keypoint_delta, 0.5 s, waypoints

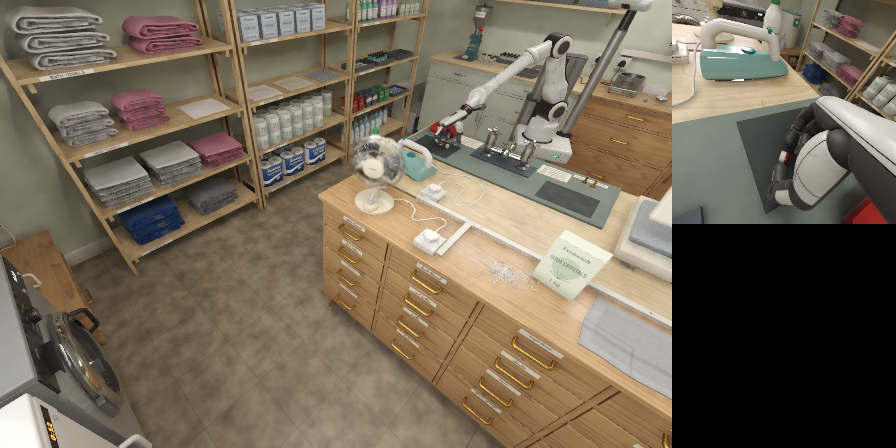R 624 780 1527, 0 94 -35, -100 0 -2, 20, tips 24 37 155, 24 96 156, 9 62 106, -14 57 94, -30 56 85. Base. Camera 1662, 2 66 75, 100 -2 0

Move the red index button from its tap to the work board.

R501508500504500499495500499t500499499i500499500m500500500r500500500l500500500 B500500500
